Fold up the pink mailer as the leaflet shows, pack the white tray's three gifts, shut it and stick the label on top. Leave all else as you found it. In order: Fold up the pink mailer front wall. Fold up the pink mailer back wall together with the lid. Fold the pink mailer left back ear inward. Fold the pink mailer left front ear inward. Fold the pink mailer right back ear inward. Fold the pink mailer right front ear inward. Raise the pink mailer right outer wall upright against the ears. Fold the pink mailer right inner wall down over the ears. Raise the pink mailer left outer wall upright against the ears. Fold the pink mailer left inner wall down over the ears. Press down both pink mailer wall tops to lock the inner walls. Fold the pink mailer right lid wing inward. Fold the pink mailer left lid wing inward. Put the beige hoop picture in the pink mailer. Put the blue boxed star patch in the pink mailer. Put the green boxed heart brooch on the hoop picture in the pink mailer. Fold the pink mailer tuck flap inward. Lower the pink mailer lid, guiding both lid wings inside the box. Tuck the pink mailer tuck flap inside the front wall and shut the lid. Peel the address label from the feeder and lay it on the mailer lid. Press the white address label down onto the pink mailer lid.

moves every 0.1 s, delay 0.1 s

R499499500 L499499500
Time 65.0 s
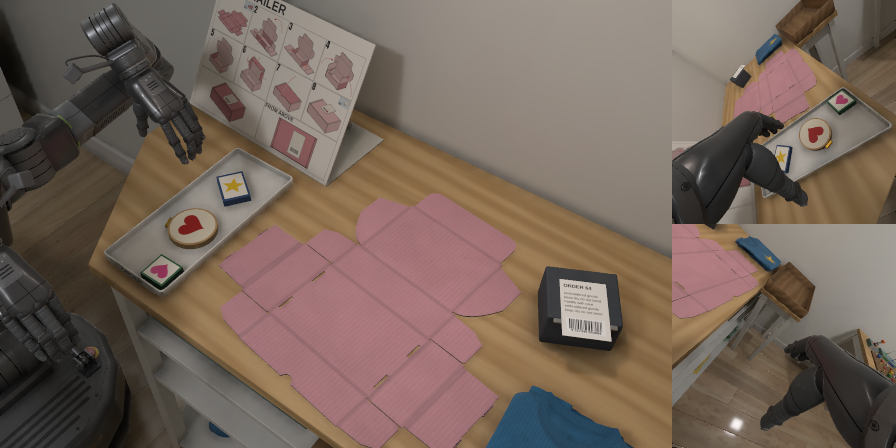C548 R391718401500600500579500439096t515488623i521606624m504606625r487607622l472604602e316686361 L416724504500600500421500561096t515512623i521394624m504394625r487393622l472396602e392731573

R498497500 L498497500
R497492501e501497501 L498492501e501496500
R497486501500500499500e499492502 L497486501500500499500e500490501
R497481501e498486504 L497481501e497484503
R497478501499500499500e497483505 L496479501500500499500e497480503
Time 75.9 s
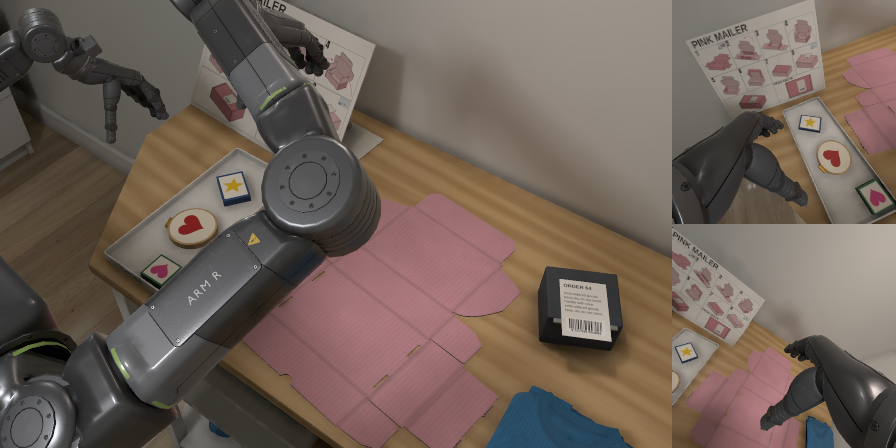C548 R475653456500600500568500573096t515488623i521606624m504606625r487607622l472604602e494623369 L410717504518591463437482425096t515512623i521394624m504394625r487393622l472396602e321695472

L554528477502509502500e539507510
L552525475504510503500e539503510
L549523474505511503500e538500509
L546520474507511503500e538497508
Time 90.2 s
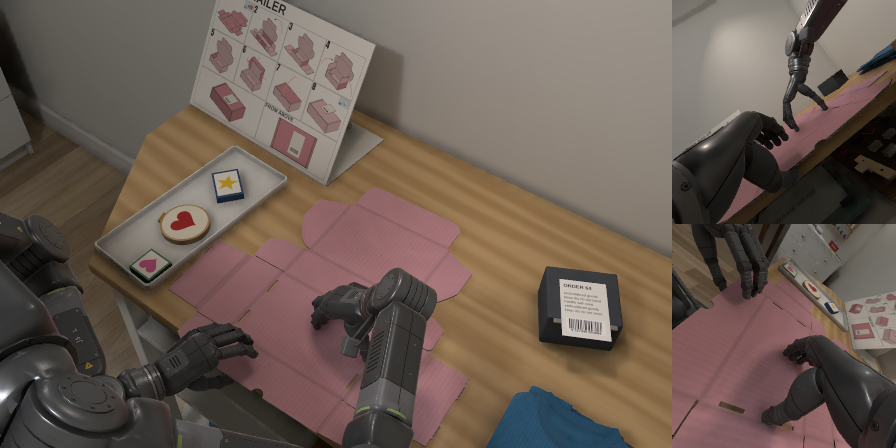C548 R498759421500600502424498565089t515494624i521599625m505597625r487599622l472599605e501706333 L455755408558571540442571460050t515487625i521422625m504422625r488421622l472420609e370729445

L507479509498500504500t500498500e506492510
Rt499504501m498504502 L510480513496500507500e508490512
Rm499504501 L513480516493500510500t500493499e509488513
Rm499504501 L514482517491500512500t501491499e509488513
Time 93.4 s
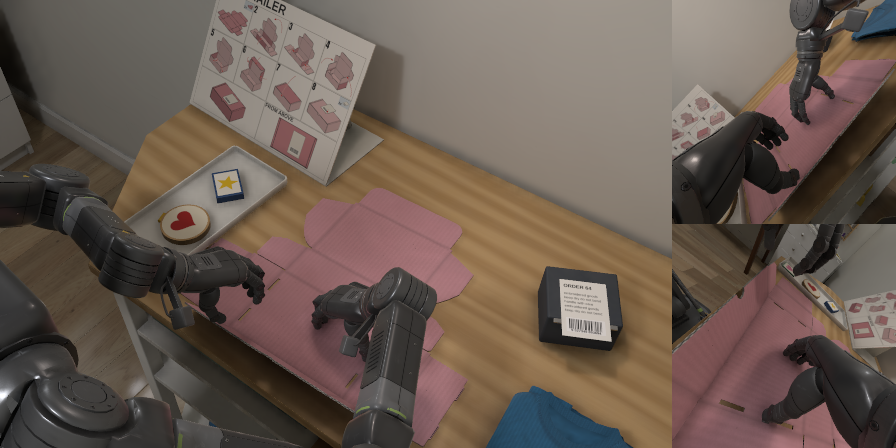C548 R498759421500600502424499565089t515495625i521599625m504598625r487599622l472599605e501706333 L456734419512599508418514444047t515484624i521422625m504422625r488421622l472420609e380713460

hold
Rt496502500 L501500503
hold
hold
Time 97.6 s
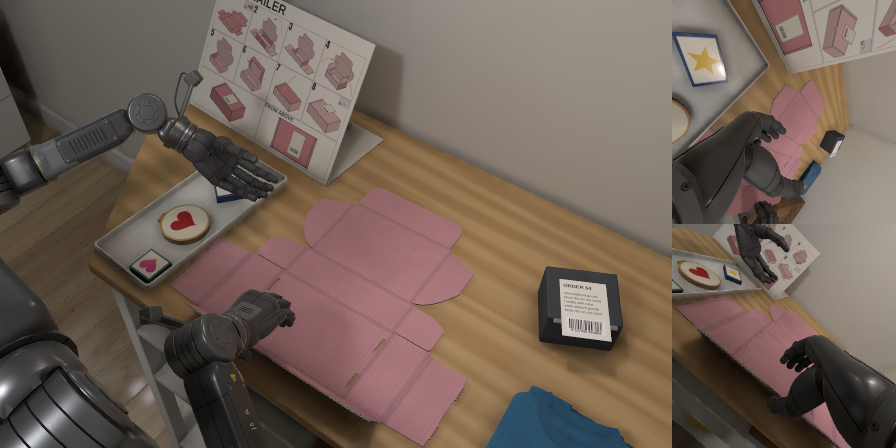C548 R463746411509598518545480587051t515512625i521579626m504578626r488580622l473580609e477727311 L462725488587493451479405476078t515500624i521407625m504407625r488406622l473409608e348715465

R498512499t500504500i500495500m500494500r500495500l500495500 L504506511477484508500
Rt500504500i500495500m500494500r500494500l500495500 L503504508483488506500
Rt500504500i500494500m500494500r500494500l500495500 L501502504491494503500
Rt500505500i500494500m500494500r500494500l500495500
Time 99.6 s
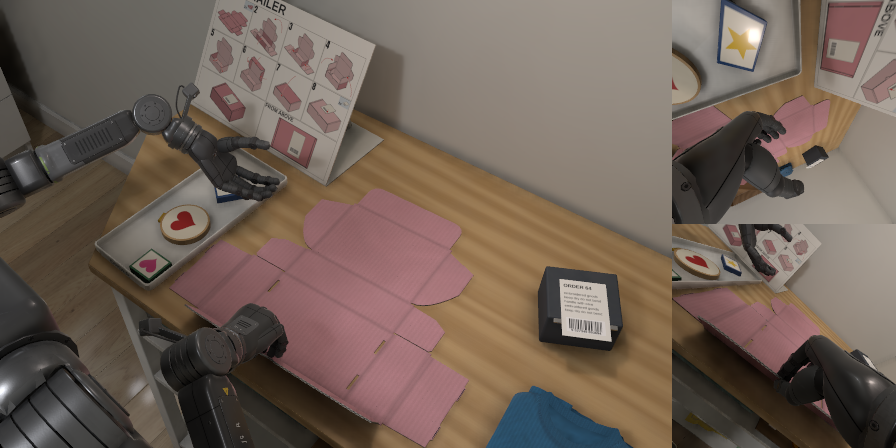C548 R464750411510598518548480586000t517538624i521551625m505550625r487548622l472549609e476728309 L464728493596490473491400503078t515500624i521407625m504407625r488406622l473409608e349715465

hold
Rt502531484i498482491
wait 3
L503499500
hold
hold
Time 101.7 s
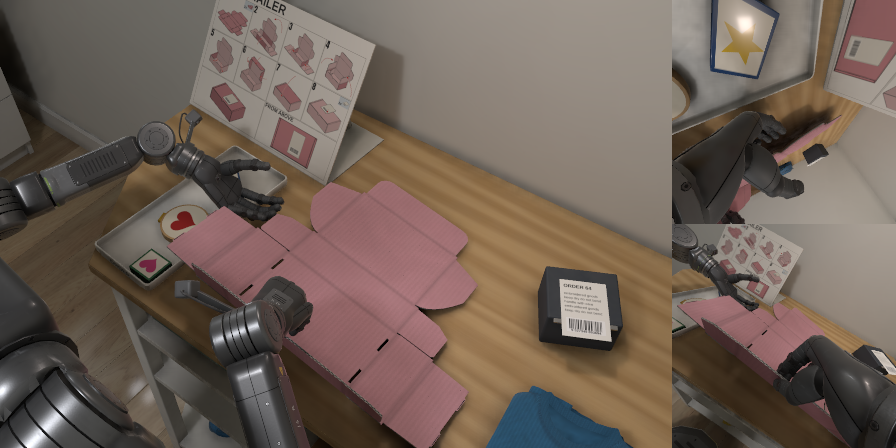C548 R470728409480595523549490587000t517538624i521551625m505549625r488546620l472549609e489716307 L468740488593476471477403505078t515500624i521407625m504407625r488406622l473409608e354723456

L525507485500504490500
L525507485501504490500
L525507484502504489500
L524507484502504489500
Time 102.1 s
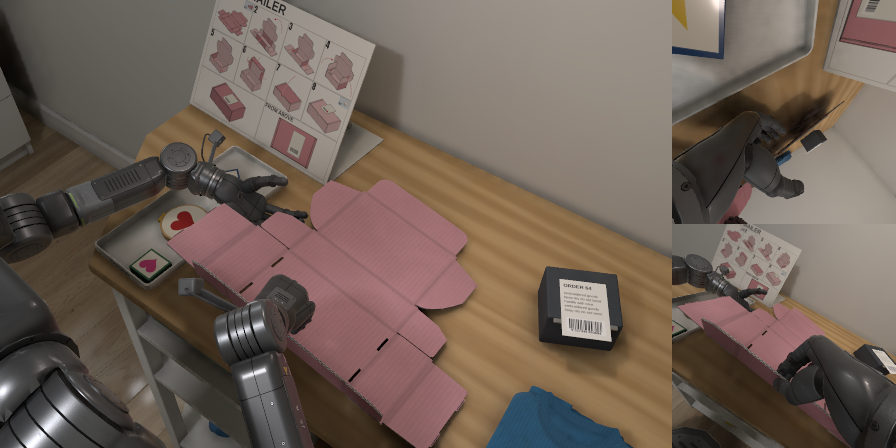C548 R470728409480595523549490587000t517538624i521551625m505549625r488546620l472549609e489716307 L478743482586463465463407506078t515500624i521407625m504407625r488406622l473409608e366726451

L519505486502503491500
L514503489502502493500
R497503500500500499500 L506502492505502494500
R495507501499500497500 L501500494508503494500
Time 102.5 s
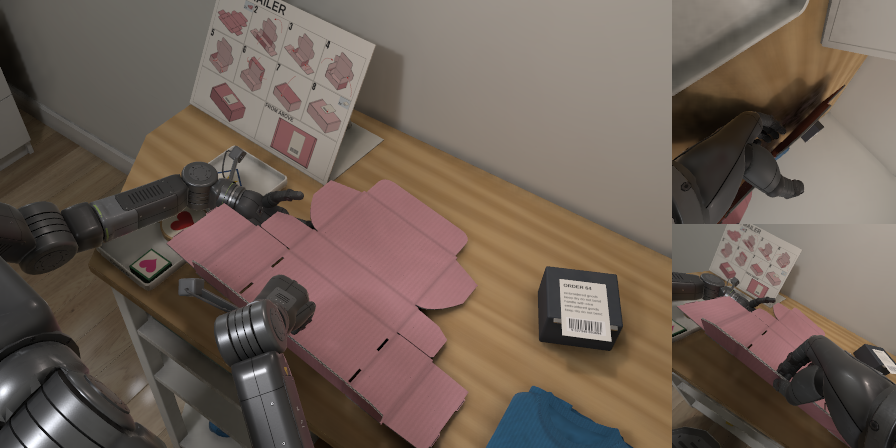C548 R470728409480595523549490586000t517538624i521551625m505549625r488546620l472549609e489716307 L484744477581455461454412505077t515500624i521407625m504408625r488406622l473409608e374726448

R494512501499500495500t500530484 L498499494511504493500
R494515501499500494500 L497499493513505493500
R493518501499500493500 L497498492515505492500
R492517501499500493500 L497498492516505491500
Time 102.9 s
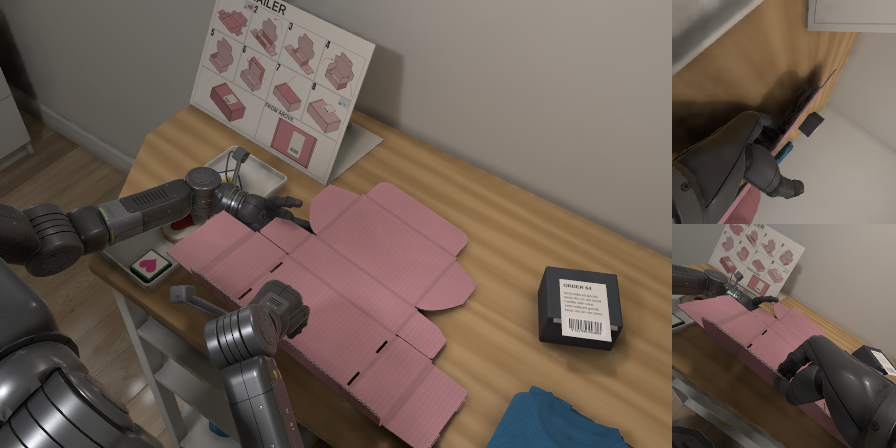C548 R468734410487597522548487587000t517538623i521551625m505549625r488546620l472549609e486720308 L483744474574456449446416494078t515500624i521407625m504407625r488407622l473409608e376726447

R492517501499500493500 L498498493513504492500
R492517501499500493500 L499498495509503494500i499501500
R492517502498500493500t499530485i498480490e492507502 L499498497
R492517502498500493500e492507503 L499498498502501499500r500499499
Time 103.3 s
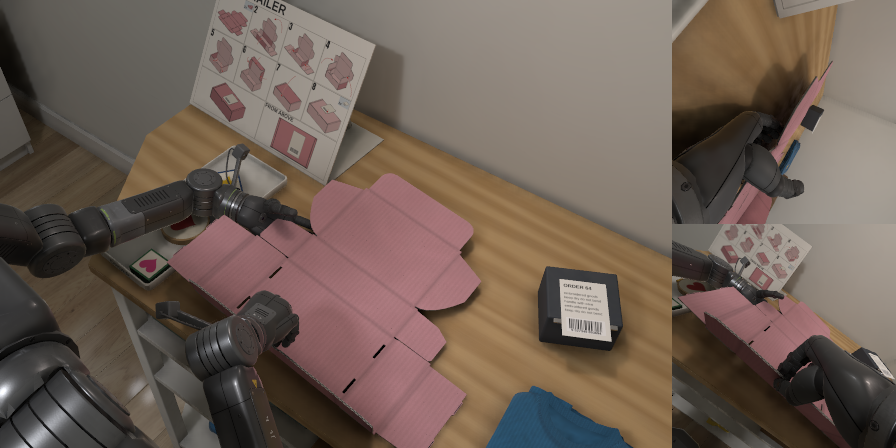C548 R465742410498598520547483587000t517538623i521551626m505549625r488546620l472549609e481723308 L483744471567458438437424484078t515500624i521406625m504407625r488406622l473409608e377725446

R493517502499500493500
R493517501499500493500 L499499500500500500500i500502501
R494514500499500494500
R495510500499500496500 Lr500500501
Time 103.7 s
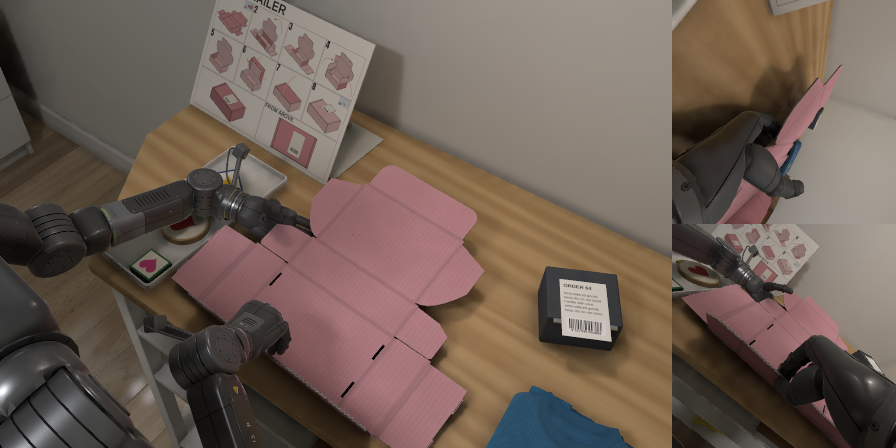C548 R463748411507598519545480587000t517538623i520552625m505549625r488545620l472549609e477726309 L482743471567458438437424484078t515500624i520406625m504407625r488406621l473409608e377725446

hold
R498503500 Li501501500
hold
hold
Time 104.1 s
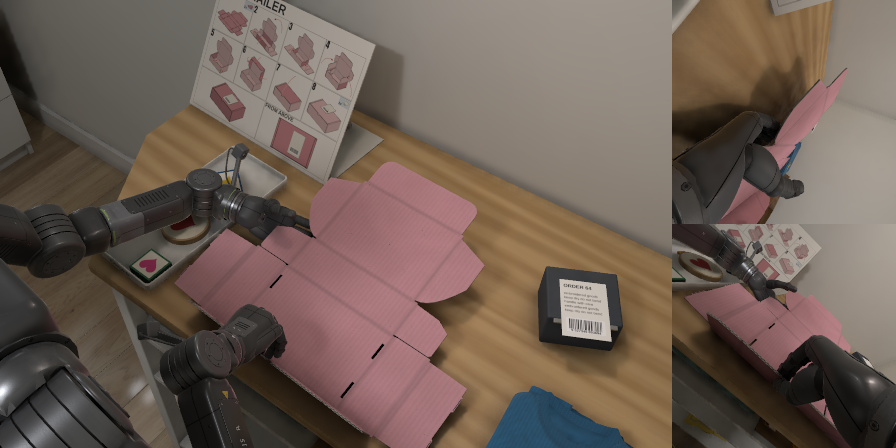C548 R463750410510598519545479587000t516538623i520551625m505549625r488545620l472549609e476727309 L482743471567458438437424484078t515500624i521407626m504407625r488406622l473409608e377725446

hold
hold
L499499501
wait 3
Rt499516494i500489496m500496498r500499500 L503499499500503500500
Rt500501500i500499500m500499500r500499500 L505499497500505500500
Rt500499500i500501500m500501500r500501500l500501500 L505498498
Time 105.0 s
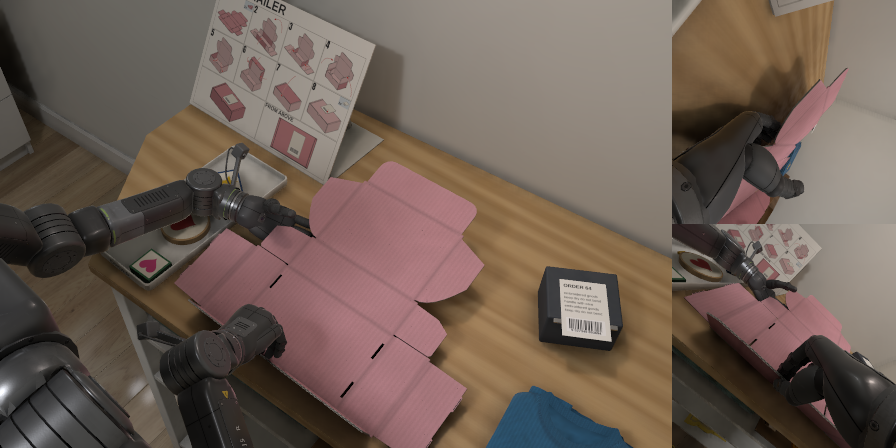C548 R462750410509598519545479587000t517537624i521552626m505549625r488545620l472549609e476727309 L483743471564458436437424486078t515500624i521407626m504407625r488406622l473409608e379724448

Rt499499499i499502499m500502500r500502500l500502500
Rt499500499i500503500m500503500r500504500l500503500
Rt499499499i500503500m500504500r500504500l500504500 L500499499
Rt499493500i500511500m500512500r499514501l500510500 Li499501499
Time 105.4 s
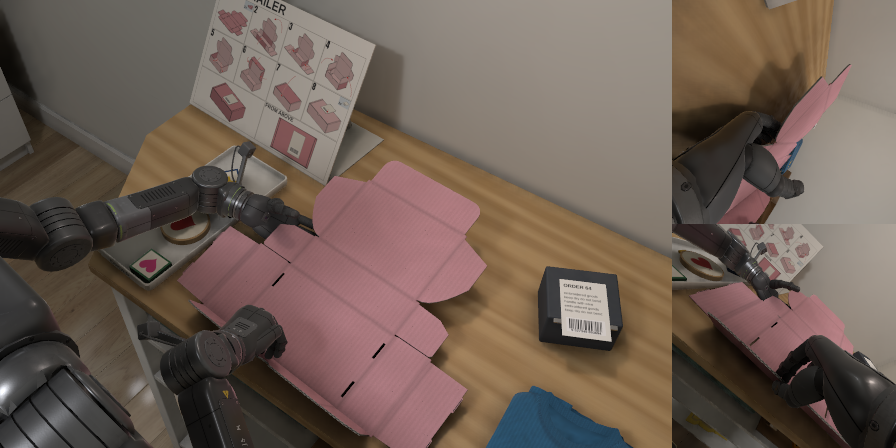C548 R462750411509598518545480587004t517534624i520554625m505552625r488547620l472551609e476727309 L484743470564458435437424487078t515500624i521407626m504407625r488406622l473409608e380723448

R500498500499499500500t499485501i500515500m500517501r500519502l500518500
R499492500495494502500t499483501i500518500m499514500r500521501l500522500
R497484500491488503500t499483500i500517500m499519500r500519501l500518500
R499477501488481502500t500483500i500517500m499517500r500520500l500519500
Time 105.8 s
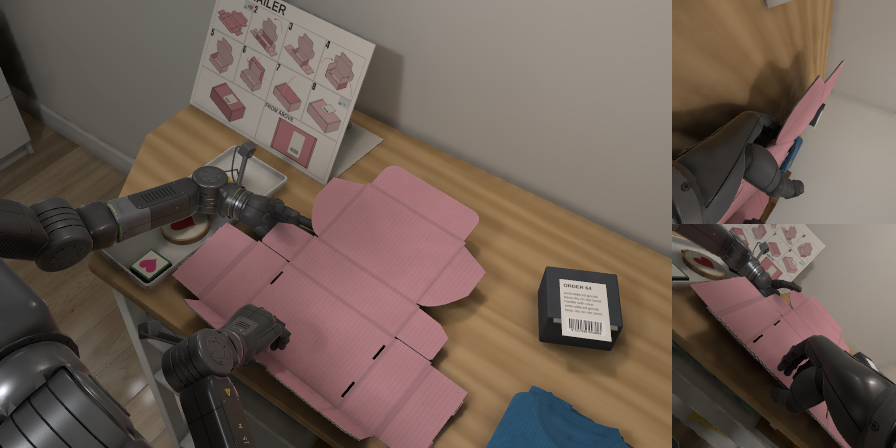C548 R462749410507599514540484590036t515519624i520572626m505568625r488569621l472572610e480725312 L484743470564458435437424487078t515500624i520407625m504407625r488406622l473409608e380723448

R501476503487475499500t500484500i500516500m499519500r500516501l501518498 Li500501501
R508482506491472492500t500490500r500513500l501512498
R513489508497471487500t500497500m500507500 Li501501501
R516493509501471484500
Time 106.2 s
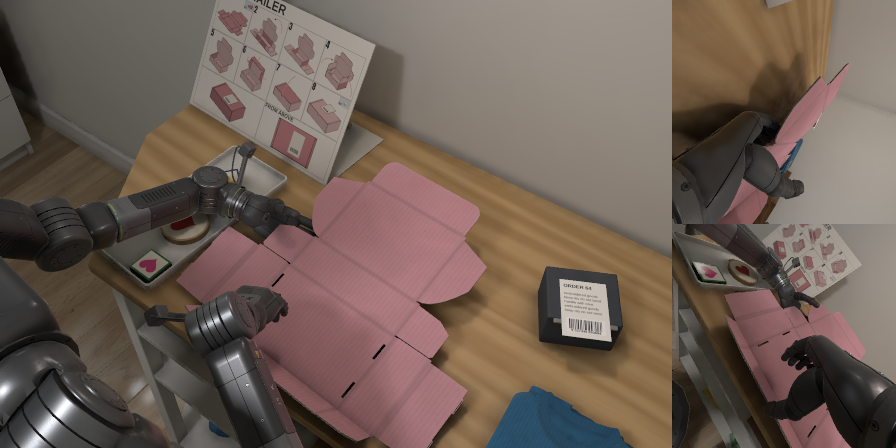C548 R464741412510599502507497600072t515502624i520590626m504589625r487589622l472592608e492716319 L484743470564458435437424487078t515500624i520407625m504407625r488406622l473409608e380723448

R516496509503472484500
R515501510504473483500
R513509512506474482500
R510520515509475481500
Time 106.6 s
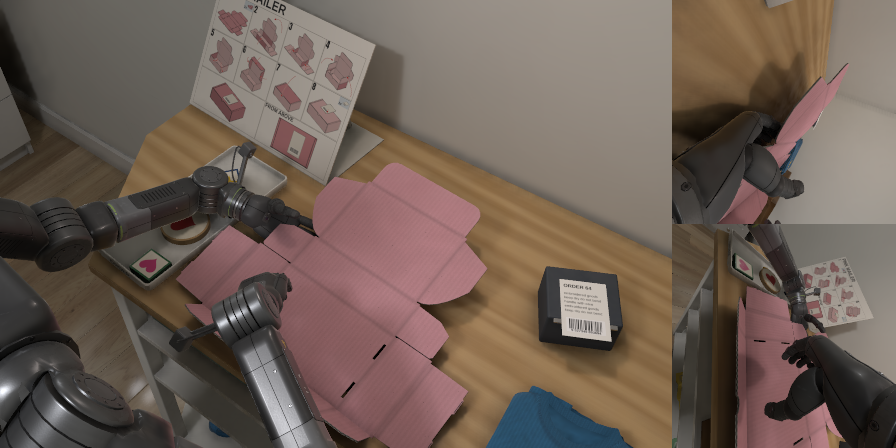C548 R471741416530594514467496594073t515503624i520590626m504591625r487591622l473593608e498709317 L484743470564458435437424487078t515500624i521407626m504407625r488406622l473409608e380723448

R506527516511477482500
R503527514510481484500
R502520510508486488500
R501514505504492493500
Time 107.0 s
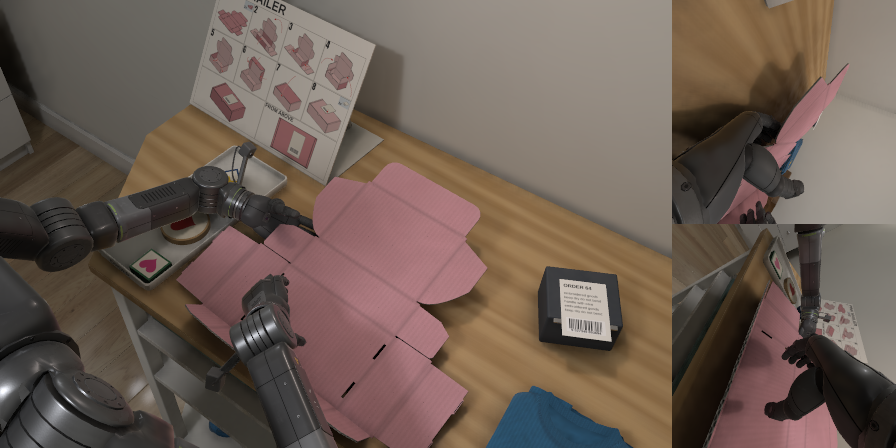C548 R475751424544581539438495579073t515503624i520590626m504591625r487591622l473593608e497710315 L484743470564458435437424487078t515500624i521407626m504407625r488406622l473409608e380723448

R500512501
R499512500 Li499500500
R499514500
R499515500
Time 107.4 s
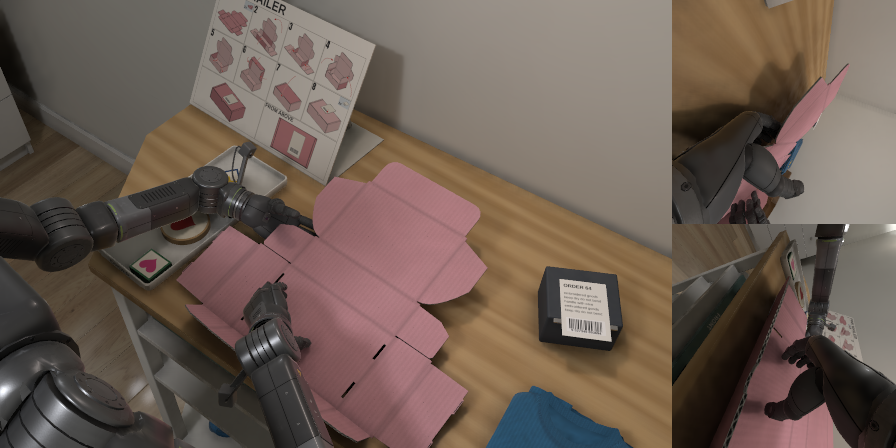C548 R475756425545579541436496577073t515503624i520590626m504591625r487591622l473593608e496711314 L484743470564458435437424487078t515500624i521406626m504407625r488406622l473409608e380723448

R499517499i501501500 L499498499501501499500
R499517499i502502500 L498496498504502498500i501503500
R500516499 L497492496508503496500i501504500
R501514499499500501500i503503500 L495490493512504494500i502505500m500503500
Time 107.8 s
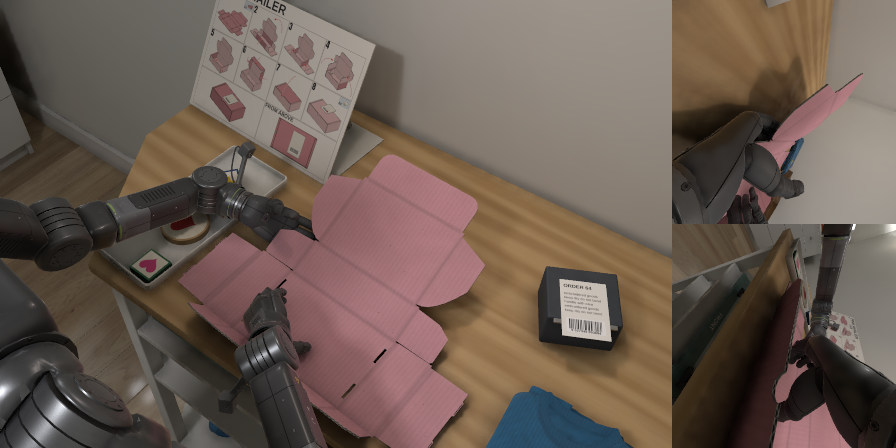C548 R475759425545579542436495577073t512502624i518589625m504591625r487591622l473593608e494713314 L483743470563460433436425485080t515500624i520404625m504404625r487406622l473409608e379723448

Rt505501501i504503500 L493489491515506493500m500504501e489503503
Rt507501501 L492489490516506493500r500502500e489502504
Rt509501501i504504500 L492489490517506492500i500503501e489502503
Ri505504500 L492490489516506492500m501504500r500503499
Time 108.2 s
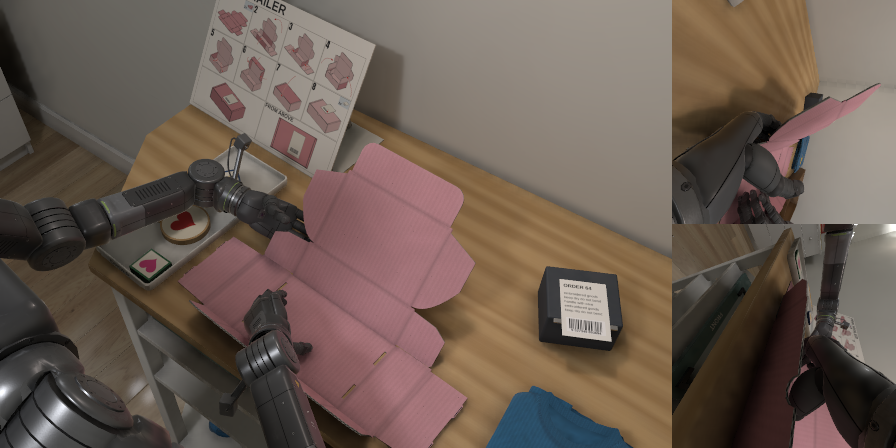C548 R475760425545578543436494577073t510502624i518589625m504591625r487591622l473593608e494713314 L480739465554471421428435475078t515500624i522407625m504405626r487405622l473408608e375724449

Rt510502501i505504500 L492491488517506493500
Rt511502500i506505500 L491492487517505494500m501504500
Rt512502500 L490493488517505494500i500501500
Ri506505500 L490495488517505494500i499500500r500502501l500498499
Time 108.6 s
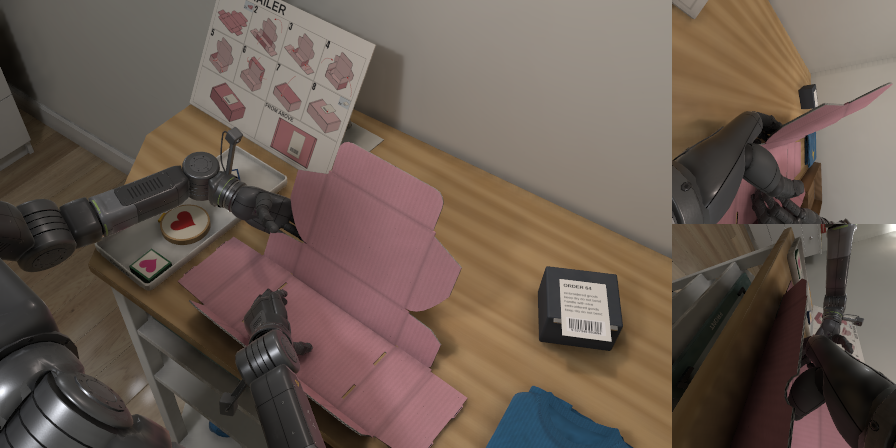C548 R475760425545578543436494577073t512502624i519590625m504591625r487591622l473593608e494713314 L476737460545489411420452465077t515500624i521409626m504407625r487406621l473408608e370726449

Rt512502501i507505500 L490496488516504495500m500503500l500497499
Rt513502501 L493497492510502497500i500499500l500498499
L497499496504501499500i500499500r501503500l499496499
Rt513502501i506505500 Li500498500
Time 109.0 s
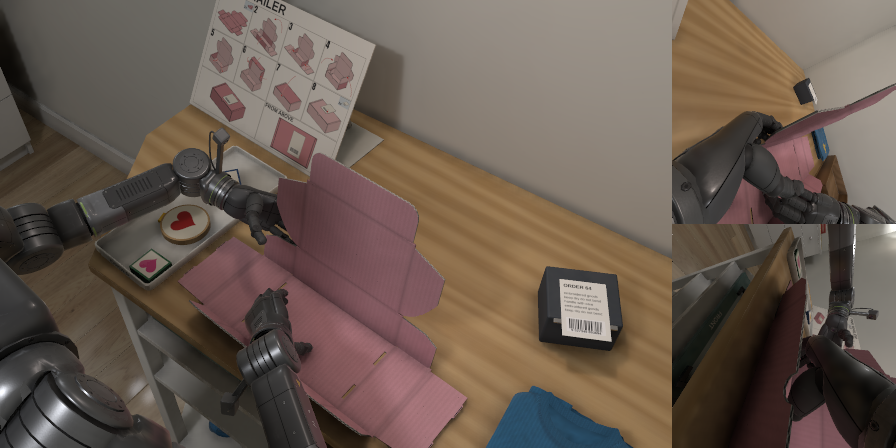C548 R475759425545578543436494577073t513503624i521590625m504591625r487591622l473593608e494713314 L473736456541501409416461461077t515500624i521408626m504407625r487405621l473406607e366727449

Ri506505500 Li500499500l500499500
Lr500503501
Rt513502500 L497499498503501499500
Rt514502500 L493499492510502497500m499503500
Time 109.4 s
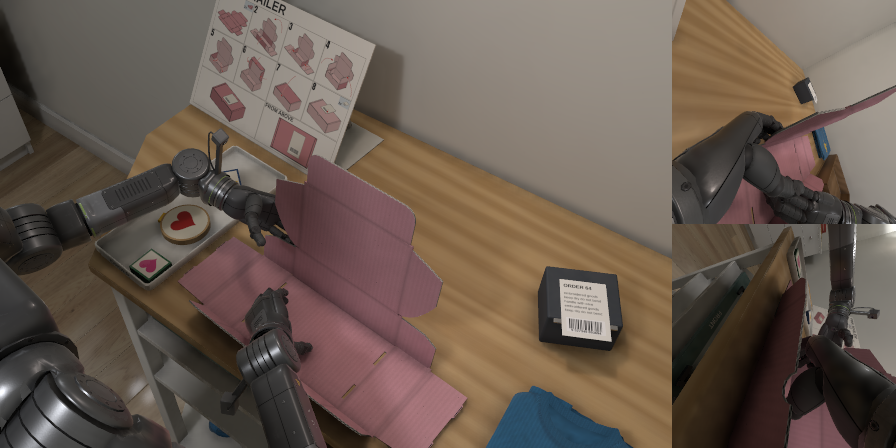C548 R475759425545578543436495577073t514503624i521590625m504591625r487591622l473593608e494713314 L472736455541504409415464461078t515500624i521407626m504407625r488405622l473405607e366727449

L489500486515502495500r500504500
L488501484517502494500
L487503483518502494500
Rt514502500i505506500 L486506484518501494500m500501500
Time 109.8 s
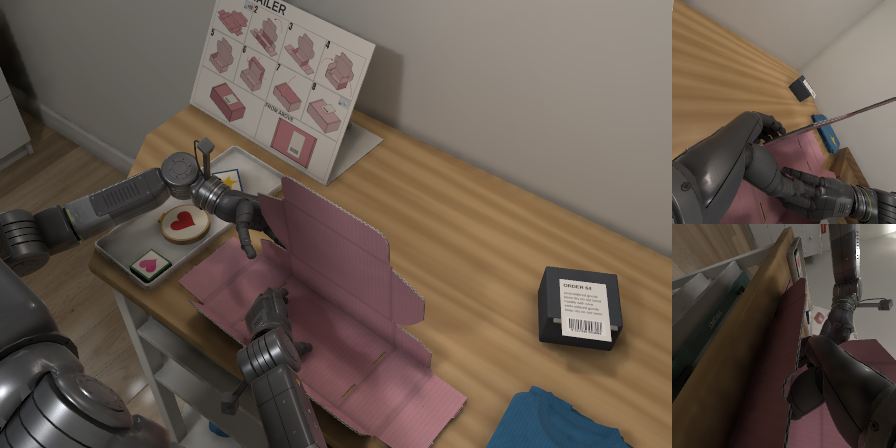C548 R475759425545578543436495577073t514503624i521590625m504591625r487591622l473593608e494713314 L468737449540523411412481456077t515500624i521407626m503408625r487406622l473405607e359729447

L486508483517501493500
Rt515502500 L485511483516501492500
Rt515502500 L486514484516500491500
L486517485516499491500
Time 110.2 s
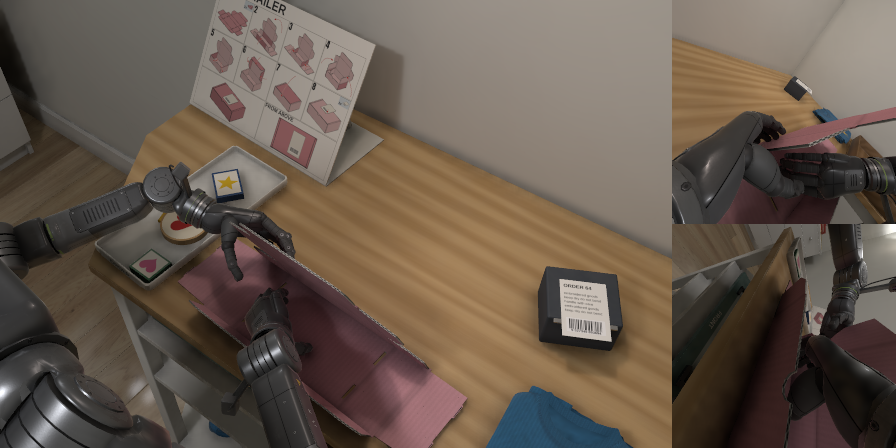C548 R475759425545578544436494577073t514503624i521590626m504591625r487591622l473593608e494713314 L463742442543539418411503454077t515500624i521407626m504408625r488405621l473405607e350733442

Ri505506499 L488516487514499492500m501500500r500505500
L490515489511500494500m500499500
Rt516502500 L494510494507500496500
Lm500499500
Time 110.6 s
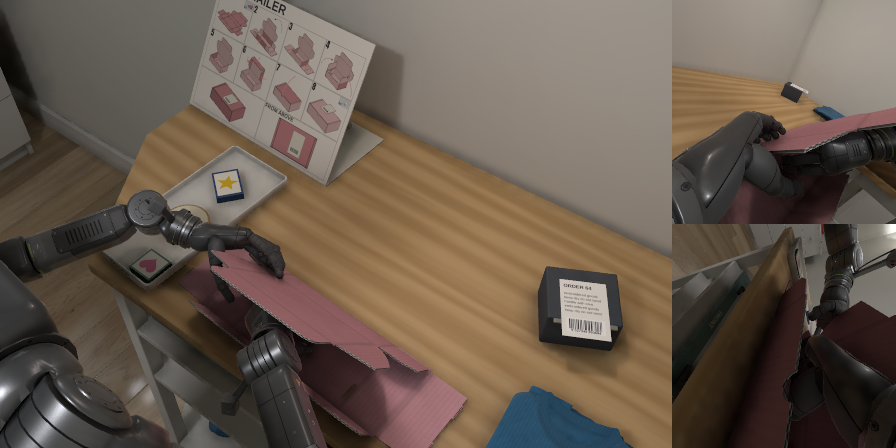C548 R475759425546578543436495577073t514503624i521591625m504591625r487591622l473593608e494713314 L460746439547546425412517455078t515500624i521407626m504406625r488404621l473405607e344735436

L501502502498500502500r499507501
L506497507493499506500r499508501
L512491514489498509500r499508501
Ri504505499 L516486520486497511500r499507501
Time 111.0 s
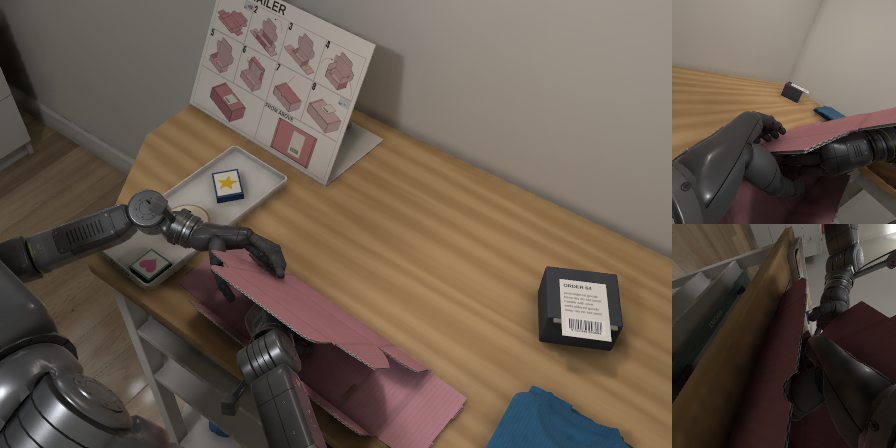C548 R475759425546578543436495577073t514503624i521591625m504591625r487591622l473593608e494713314 L463743442545542422412507453078t515500624i521407626m504406625r488409622l473405607e347734438

Rt517501500 L520485523485496513500
L522488524485495514500r499502500
R498508498i504505500 L524494526487493514500
R498499498 L526500527489492514500r500499500
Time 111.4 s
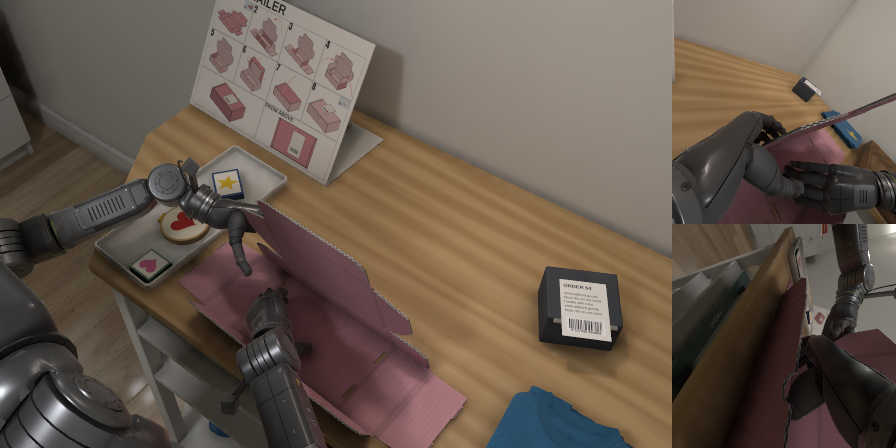C548 R476759425546578543436495577073t515503624i522591625m504591625r487591622l473593608e494713314 L470739450544535417416484448078t515500624i521407626m504406625r487411622l473405607e357730447

R502492496496500505500 L518502529493491513500r500498500
R511486493492499508500i500500501 L501502530500491509500r500496500
R521486490488498512500t508501500i497496501 L484501531507492506500
R528489488485497516500t495500500i496495500 L472500528511494502500r500497500
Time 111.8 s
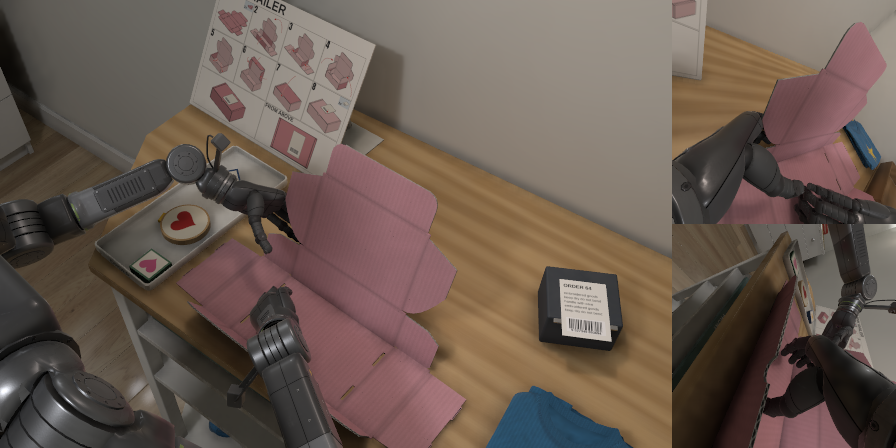C548 R481755422535588533435498576073t530504624i523593626m504591625r487591622l473593608e501704315 L471741464549541423427472438078t515500624i521407626m504406625r487407622l473405607e360726452

R531495487483496518500t488499500 L467500525513495500500
R533496487482496518500t487499500 L466501524513495500500
R533497487482496518500t491499500 L470500522512495500500
R531499487482496518500 L476500517509497499500
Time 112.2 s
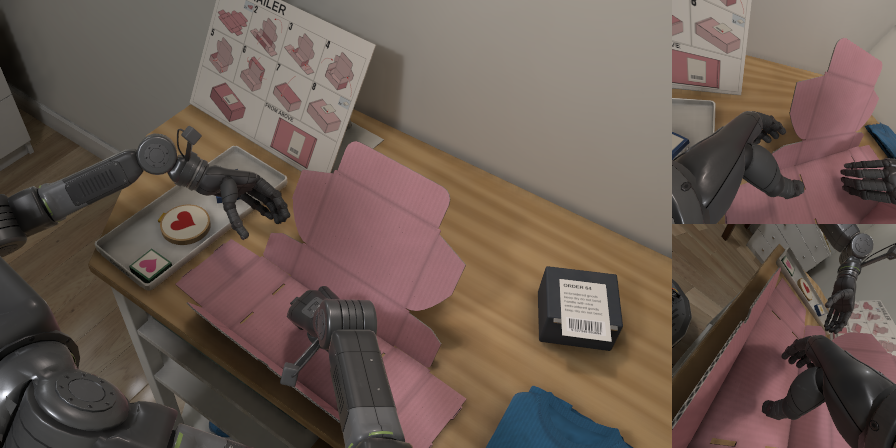C548 R492755416514598513431500573073t517503624i521591625m504591625r487591622l473593608e508692319 L460741473553553434431482430078t515500624i521407626m504406625r487406622l473405607e347725454

R524503489486497515500 L485500510506498499500
R514509493492498509500
R505512497 L498499500
R500510498
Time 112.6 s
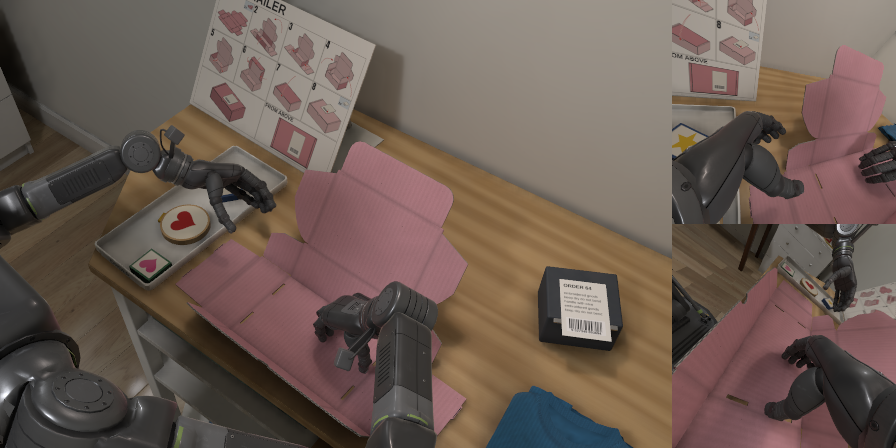C548 R499758413500600501429499570073t515503624i521591625m504591625r487591622l473593608e508693324 L456742476555556438432487428078t515500624i521407626m504406625r487406622l473405607e343725454

R499508499500500500500
R499508499
R499509499
R500512499 L500500500
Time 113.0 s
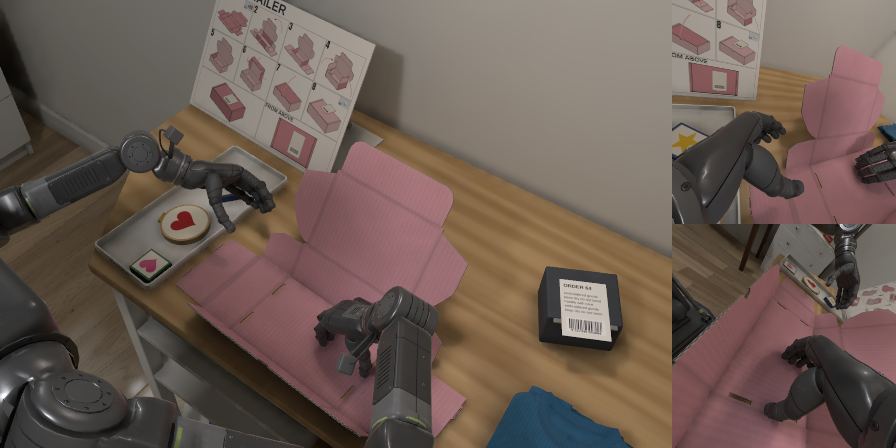C548 R499759413500600501429499570074t516502624i521591625m504590625r487591622l473593608e508694324 L456741475555556438432487428078t515500624i521407626m504406625r487406622l473405607e343725454

R500512498
Rt499503500m499503501
hold
Rt499504500
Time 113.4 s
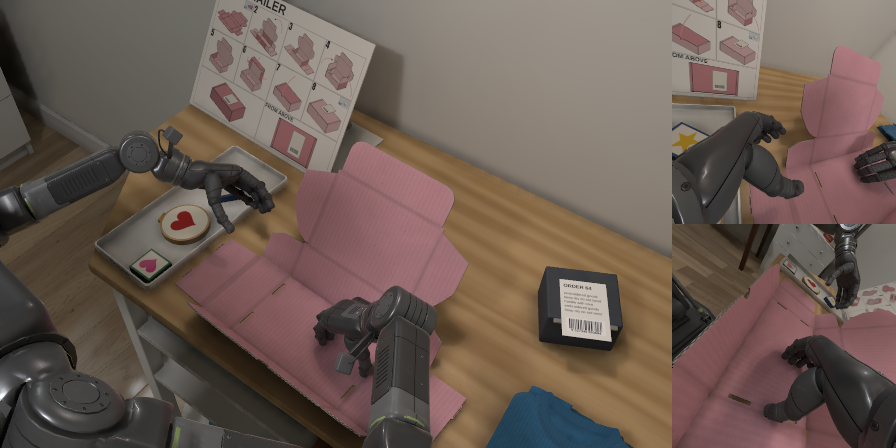C548 R499759414500600501429499570074t516501624i521591625m504589624r487591622l473593608e507694325 L455742475555556438432487428078t515500624i521407626m504406625r487406622l473405607e343725453

R500512498m499504502
Rt499504501
Rt499505501i500499501
Rt498505501 L502500501
Rm499505502 L502501501
Rt498506501 L502501501
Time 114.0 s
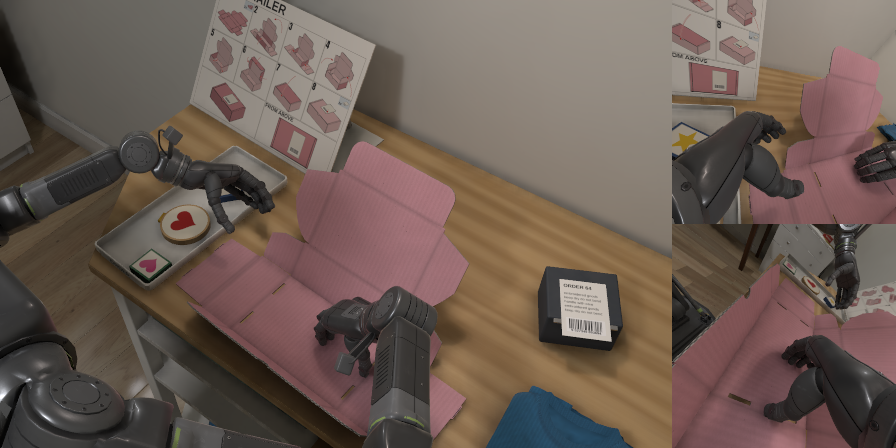C548 R498759414500600501429499570074t515501624i521591626m504589625r487591622l473593608e507694325 L456741475555556438432487428078t515500624i521407626m504406625r487406622l473405607e343725454

Ri500500499m499506501
hold
Rt500506500m500501500
Rt500511500i500497501m500499500 Li500499500
Rt500516500i500494501m500497500 Lt516491502i501491498m500497500
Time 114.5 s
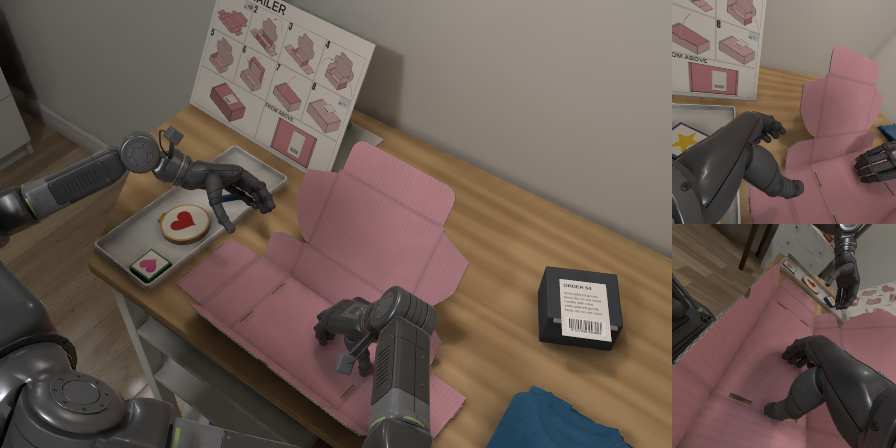C548 R499759414500600501429500570073t515502624i521591625m504590625r487591622l473593608e508694325 L456742475555556438432487428078t515500624i521407626m504406625r487406622l473405607e343725454

Rt500517500i500493501 Lt545466495i502476492m500484500r500490499l499498499
Lt556440478i504466485m500462493r499476495l496492496
Lt536423459i505461474m500454485r496459482l491480487
Lt498429456i504475481m500465482r496463479l489476481
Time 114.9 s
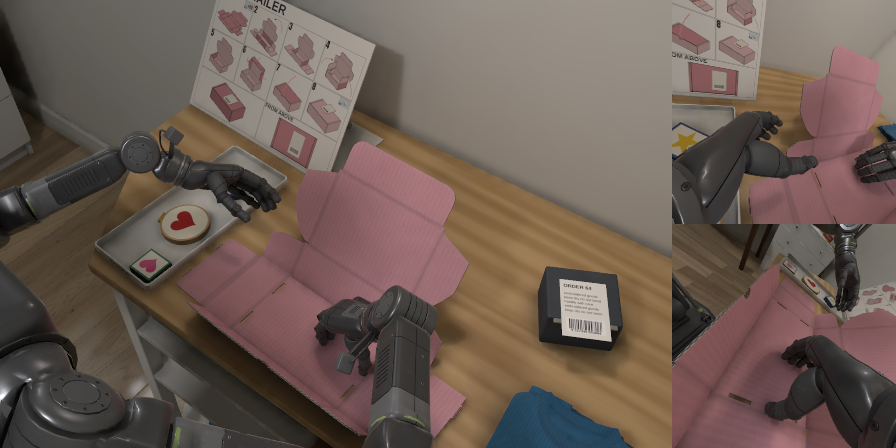C548 R499759414500600501429499570071t515504624i521590626m504589625r487591622l473593608e508694325 L456742475555556438432487428064t570456613i524377615m504378623r486388619l470399604e343725454

Lt483455470i502487488r497481488l492484485
Lt490483488m500490491r499492493
Lt497499500i497508508m500502502r500498498l499497496
Lt497515510i490538526m499540519r501522514l500505505
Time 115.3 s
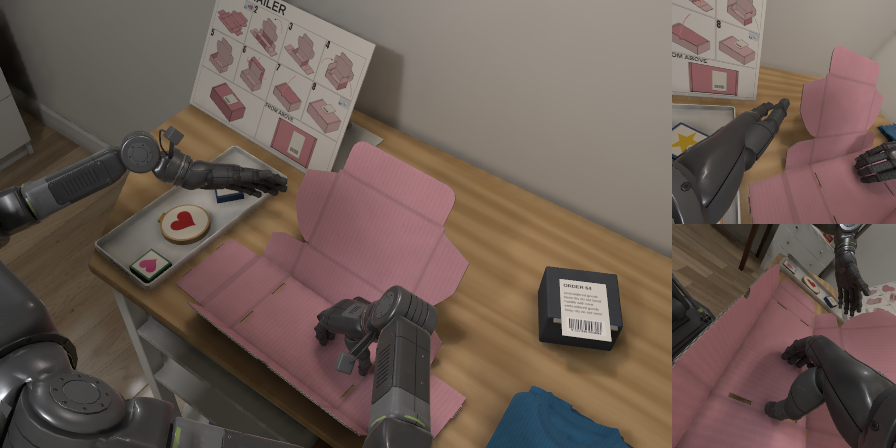C548 R499759414500600501429499570071t515504624i521590626m504589625r487591622l473593608e508694325 L456742475555556438432487428031t563401577i526359600m504350606r483359601l461379587e343725454

Lt486528513i491570529m500589507r504569516l505538518
Lt473538506i495578516m502593468r506595481l514574501
Lt466539493i500556501m503559450r506571453l516571468
Lt471540493i500524497r503530455l505541458
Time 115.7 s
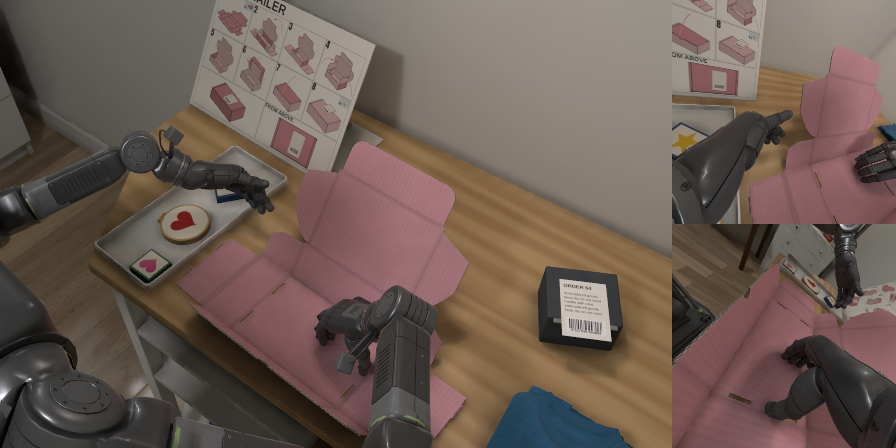C548 R499759414500600501429499570071t515504624i521590626m504589625r487591622l473593608e508694325 L456742475555556438432487428000t552413590i516436628m505453588r489455590l472452589e343725454

Lt473541491i500510498l505510475
Lt472542490i499507498m500501496r500501493l503500494
Rt500513500 L501501501501501501500t473542490i499507498r500500495l501499496
Rt500510500i500496500m500499500 L503503501503503501500t474543489i498507498
